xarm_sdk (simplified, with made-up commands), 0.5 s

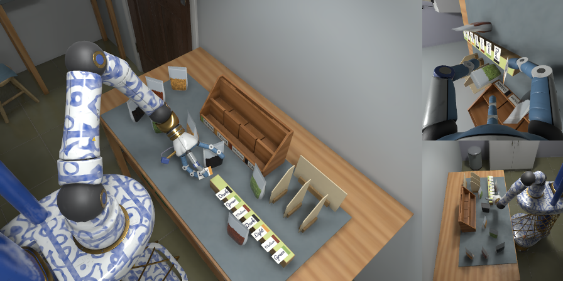R 429 -29 139, 8 -80 -60, 50 55 -67, 88, tips 0 -35 147, 33 19 146, -71 41 146. Base. Camera 47 -488 1078, 41 46 -79, 74 -67 0
arm.set_servo_cartesian([429.0, -28.9, 138.8, -131.6, 26.2, 164.4])
arm.set_gripper_position(526)
arm.move_thumb(0.0, -35.4, 147.0)
arm.move_index(33.1, 19.2, 145.8)
arm.move_middle(-71.1, 41.1, 146.1)
base.move(0.0, 0.0, 0.0)

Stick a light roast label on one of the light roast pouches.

arm.set_servo_cartesian([431.6, 33.0, 165.5, -139.9, 28.9, 151.1])
arm.set_gripper_position(792)
arm.move_thumb(0.0, -59.1, 146.4)
arm.move_index(71.5, 41.5, 138.4)
arm.move_middle(-70.6, 40.7, 146.2)
base.move(0.0, 0.2, 0.0)
